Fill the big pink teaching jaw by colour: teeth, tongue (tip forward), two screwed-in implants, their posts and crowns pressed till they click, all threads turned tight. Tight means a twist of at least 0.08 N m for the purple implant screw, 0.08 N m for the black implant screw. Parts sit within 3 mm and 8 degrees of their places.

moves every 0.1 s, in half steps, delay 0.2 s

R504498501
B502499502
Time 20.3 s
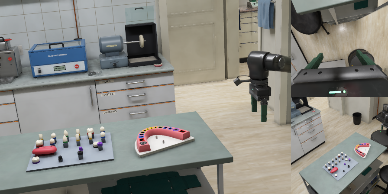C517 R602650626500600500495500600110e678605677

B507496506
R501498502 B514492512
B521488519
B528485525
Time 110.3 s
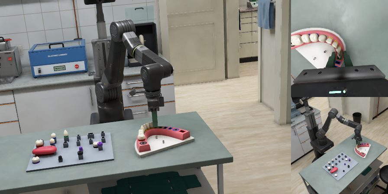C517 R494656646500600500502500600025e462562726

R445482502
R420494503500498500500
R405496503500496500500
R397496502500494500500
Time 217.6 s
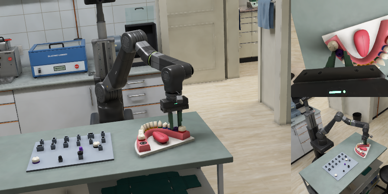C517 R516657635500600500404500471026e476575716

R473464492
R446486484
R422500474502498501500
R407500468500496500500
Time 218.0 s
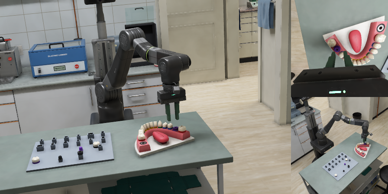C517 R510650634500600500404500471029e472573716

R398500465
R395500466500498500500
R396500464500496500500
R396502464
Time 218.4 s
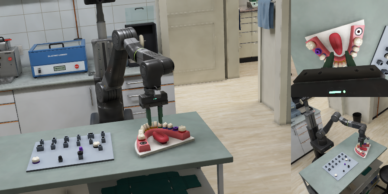C517 R489650626500600500405500469036e463571712

R396502464500498500500
R398500465500496500500
R398500465
R396500464499498502500
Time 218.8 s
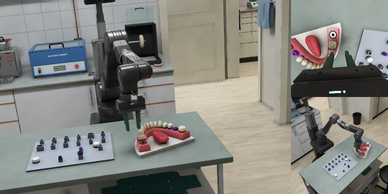C517 R466651617500600500406501466036e453572707

R396500464499496502500
R398500465
R398500465498498499500
R400504466500496500500
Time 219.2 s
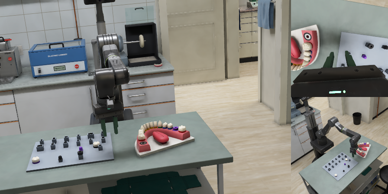C517 R443651609500600500407500464036e444576700

R407510468
R421518472499498502500
R443522481
R464526489
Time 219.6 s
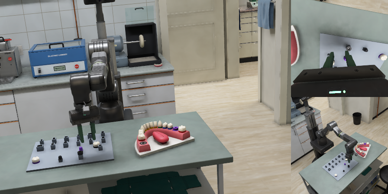C517 R423654602500600500408500462036e435583693

R481524494498498499500
R492518500
R499508504
hold
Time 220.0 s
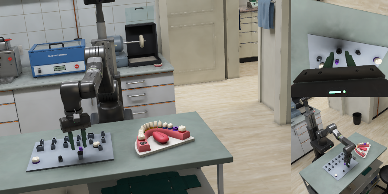C517 R418659600500600500408500461036e432586691

hold
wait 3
R502500501
hold
hold
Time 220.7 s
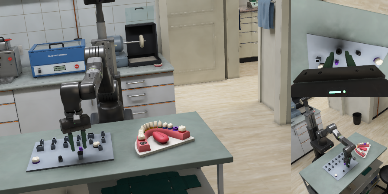C517 R418659600500600500408500461036e432586691

R501498502
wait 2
R501504502
R501510502
R501516502
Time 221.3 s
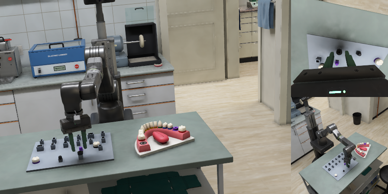C517 R418660600500600500408500461036e432586691

R501518502
R501514502
R499508502
hold
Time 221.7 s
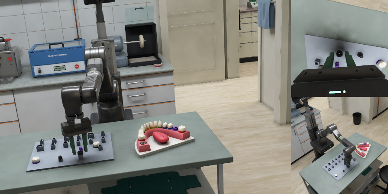C517 R418664600500600500408500461036e432587690

hold
R501498502500500500464
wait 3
R499498502
hold
hold
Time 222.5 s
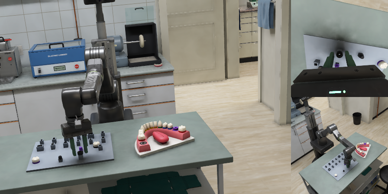C517 R418664600500600500408500461036e432587690

hold
R501496502
R501482502
R501462502
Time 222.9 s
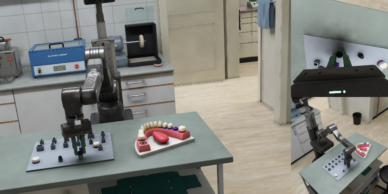C517 R418664600500600500408500461020e432587690

R504438501499498502500
R511420503500496500500
R538422507500492500500
R568436510500486500500
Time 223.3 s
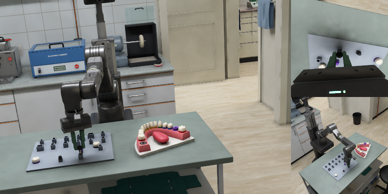C517 R419654600500600500408499460020e433585692

R593458511500482500500
R602480514500482500500
R608494516500482500500
R608498516500482500500
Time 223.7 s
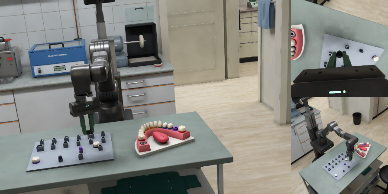C517 R435642602500600500413500450020e442582695

R609498514500482500500
R607500513500482500500
R604502515501482498500
R600508515501484498500
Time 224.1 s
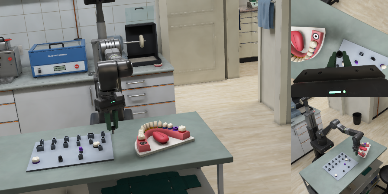C517 R459642605499600500421499439020e453582697

R582520512500490500500
R558532507500494500500
R530540505
R508542502
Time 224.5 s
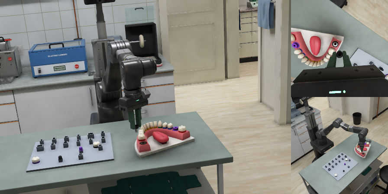C517 R479646607499600500427499431020e462585698

R499534504
R497520503
R498508501
hold
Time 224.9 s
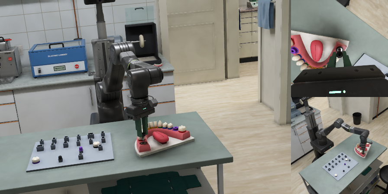C517 R481654607499600500428500431020e462585698

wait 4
R497498503
hold
hold
hold
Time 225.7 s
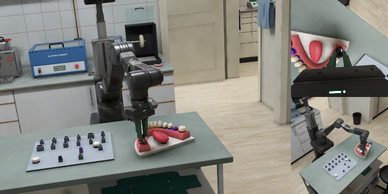C517 R481655607500600500428500431020e462585698

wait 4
R500500500
R500504500
R500508500
R498508501
R498510501
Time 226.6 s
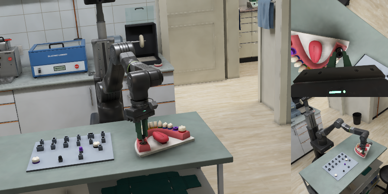C517 R481656607499600500428500431020e462586697

R498508501
R499508502
R499506502
hold
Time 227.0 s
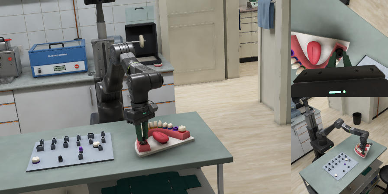C517 R481658607500600500428500431020e462586697

hold
R498500501500500500507
R498500501500508500500
R498500501498540499500
R498500501498574499500
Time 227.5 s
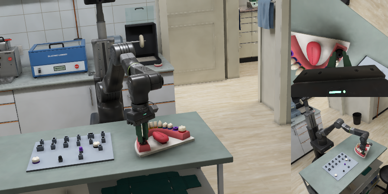C517 R481659607500600500426500432020e463586697

R498500501500596500500
R498500501500604500500
R498500501500600500500
R498500501500588500510
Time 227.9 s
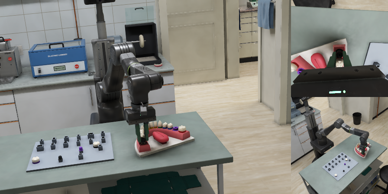C517 R481659607500600500400500493020e462586697

R498500501500552500506
R499498502500510500500
R499498502500462500500
R499498502500424500500
